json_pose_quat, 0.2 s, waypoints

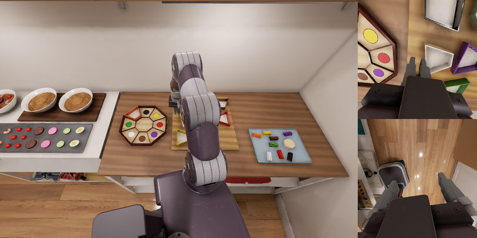R 380 -444 253, 0 0 -100, 0 -100 0, 94. L 63 621 93, -1 1 -100, 96 -28 -1, 12. Base. Head 78 56. Camera -45 71 844, 12 55 -83, 98 -21 0
{"right": {"position": [0.380, -0.444, 0.253], "rotation": [0.001, 1.000, 0.000, -0.001], "gripper": 0.094}, "left": {"position": [0.063, 0.621, 0.093], "rotation": [0.009, -0.801, -0.599, -0.001], "gripper": 0.012}, "base": [0.000, 0.000, 0.000], "head": [1.362, 0.977]}

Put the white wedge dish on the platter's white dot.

{"right": {"rotation": [0.000, 1.000, 0.000, 0.000]}, "left": {"position": [0.122, 0.608, 0.088], "rotation": [0.002, -0.748, -0.663, -0.005]}, "head": [1.359, 0.977]}
